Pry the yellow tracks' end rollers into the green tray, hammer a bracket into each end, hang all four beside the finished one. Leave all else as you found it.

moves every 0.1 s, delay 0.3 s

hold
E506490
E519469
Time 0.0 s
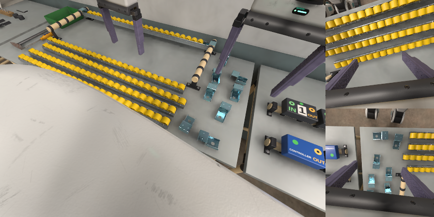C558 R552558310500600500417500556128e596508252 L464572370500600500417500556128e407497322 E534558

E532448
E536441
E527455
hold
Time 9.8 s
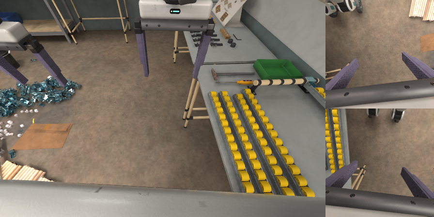C554 R505559326500600500400500505128e573509298 L399573331500600500400500505128e375498260 E503554

B536500500
B529500499
B521500499
B513500500
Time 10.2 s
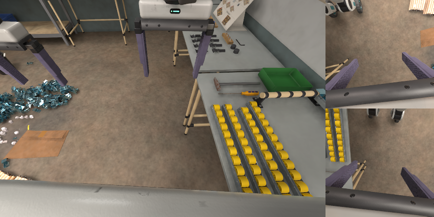C554 R505559326500600500400500505128e573509298 L399573331500600500400500505128e375498260 E503554

hold
B500500497
B499500490
B500500482
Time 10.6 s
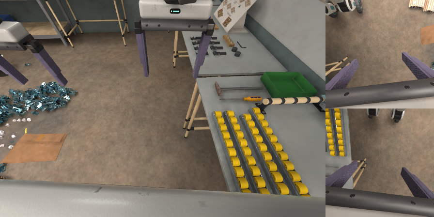C554 R505559326500600500400500505128e573509298 L399573331500600500400500505128e375498260 E503554

B501500476
R501500500 L501500501 B501500469
B500500462
B500500456
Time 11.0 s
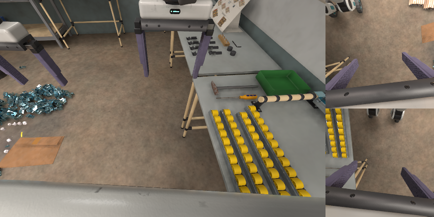C554 R505559326500600500400500505128e573509298 L399573332500600500400500505128e375498261 E503554

B500500451
B500500445
L501500501 B500500439
R501500500 B500500434
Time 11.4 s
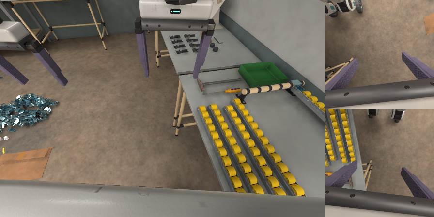C554 R505559326500600500400500505128e573509299 L399573332500600500400500505128e375498261 E503554

B500500430
B500500427
B500500424
B500500421
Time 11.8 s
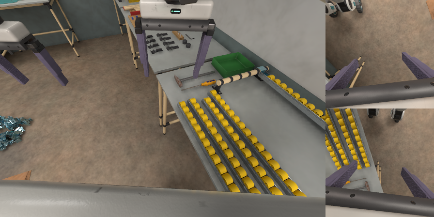C554 R505559326500600500400500505128e573509298 L399573332500600500400500505128e375498261 E503554

R501500500 B500500418
B500500417
B500500416
B500500416
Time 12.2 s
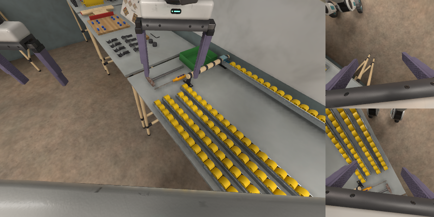C554 R505559326500600500400500505128e573509298 L399573332500600500400500505128e376498261 E503554

B500500416
B500500417
B500500419
B500500421
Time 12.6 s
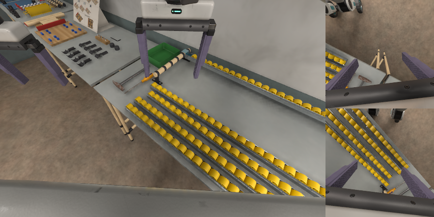C554 R505559326500600500400500505128e573509298 L399573332500600500400500505128e375498261 E503554

L500500500 B500500423
B500500427
B500500431
B500500435
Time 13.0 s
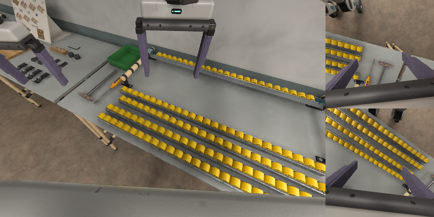C554 R505559326500600500400500505128e573509298 L399573332500600500400500505128e376498261 E503554

B500500439
R499500500 B500500444
B500500450
L499500499 B500500457
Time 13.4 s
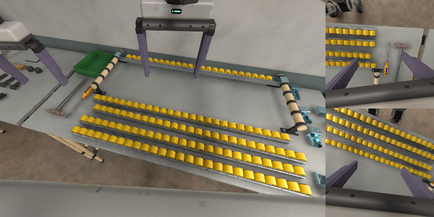C554 R505559326500600500400500505128e573509298 L399573332500600500400500505128e375498261 E503554

B500500463
B500500469
B500500476
B500500483
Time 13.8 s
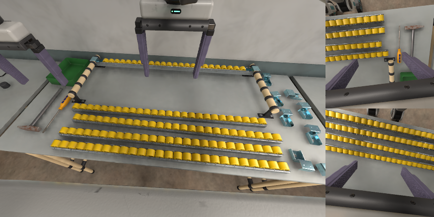C554 R505559326500600500400500505128e573509298 L399573332500600500400500505128e375498261 E503554

R499500500 L499500499 B500500490
hold
R499500500
hold
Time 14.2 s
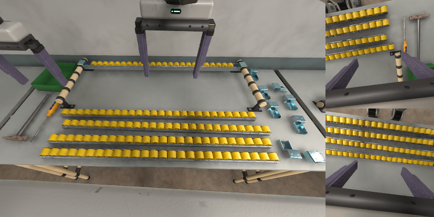C554 R505559326500600500400500505128e573509298 L399573332500600500400500505128e375498261 E503554

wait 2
L499500500
L497499500500499500500
L492498499501498500500
L488497499501498501500
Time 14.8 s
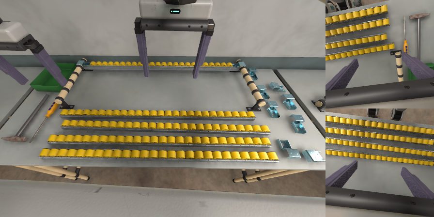C554 R505559326500600500400500505128e573509299 L399573331500600500400500505128e375498261 E503554

L483497498501497501500e497499492
L479496498502496501500e496498489
L475495496502495500500e494501486
L471496495502494500500e493504485
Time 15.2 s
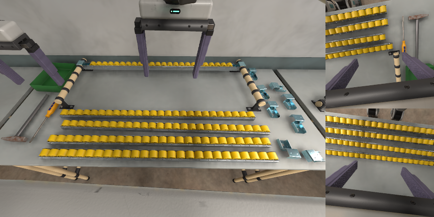C554 R505559326500600500400500505128e573509299 L395572331499600501400499502128e374498258 E503554

L469497493502493501500e493504484
L468498491502493501500e493505483
L466499490502493500500e492507482
L465501488502492499500e491510481
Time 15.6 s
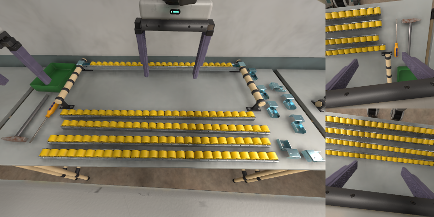C554 R505559326500600500400500505128e573509299 L384570329499600505400499494128e371500251 E503554

L467504487502492498500e491513481
L468508486501493498500e492514483
L471511485501494498500e493515484
L474514485501494497500
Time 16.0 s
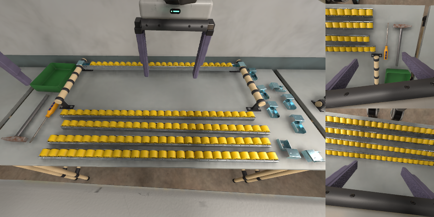C554 R505559326500600500400500505128e573509299 L369570325500600508402501482128e367505243 E503554

L478518487500495496500
L482521489499496496500e494522493
L487524491499497496500e495522494
L492525494499498496500e496524497
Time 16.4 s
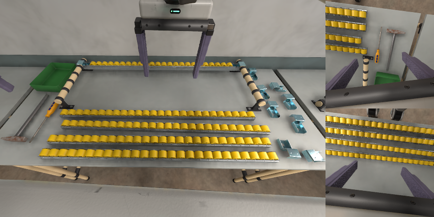C554 R505559326500600500400500505128e573509299 L357575318504599510404507473128e364512237 E503554

L496525497499500496500e497524500
L500525501499501496500e497525505
L503524504498502497500e499523509
L507522508498504497500
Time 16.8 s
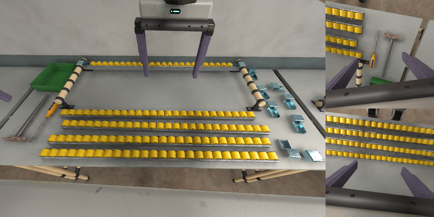C554 R505559326500600500400500505128e573509299 L352586315510599509406513470128e362523236 E503554

L509520510499505498500
Re499500500 L511517512499505499500e502514515
L511513515499506500500e502510518
L512510518499507501500e503507521
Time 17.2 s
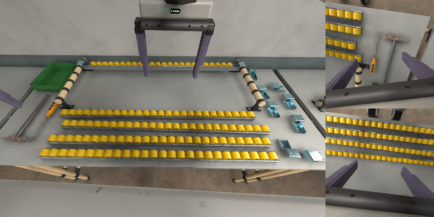C554 R505559326500600500400500505128e573509299 L354596317516598506405517474128e362533241 E503554

L511507518499507502500e504505522
L509503517499507502500e505503520
L508500517499507503500e505499519
L506497517500506504500e505497518
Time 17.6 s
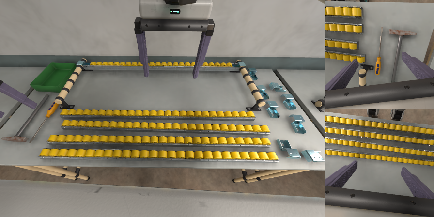C554 R505559326500600500400500505128e573509298 L359601324516599503403517482128e363536249 E503554

L505494517500506504500e505496516
L504493515500506504500e505494516
L502492514500505505500e505494513
L501491512500504505500e505495513
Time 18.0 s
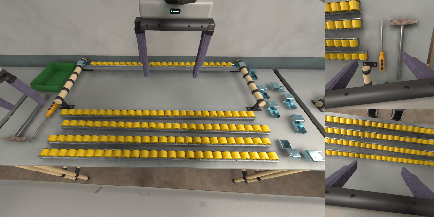C554 R505559326500600500400500505128e573509298 L362601331512599501401512492128e366535257 E503554

L500491510500504504500e504495511
L499492509500503504500e503494508
L499493508500502503500e503495506
L499494506500502503500e502496505
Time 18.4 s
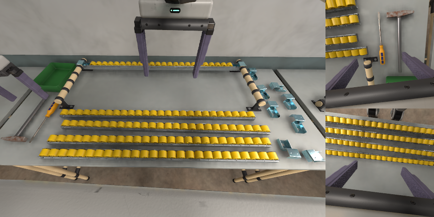C554 R505559326500600500400500505128e573509299 L363597337505600500400505499128e368533263 E503554

L499496503e501497503
L500498502500501501500e501498501
L500499501e500499500
hold
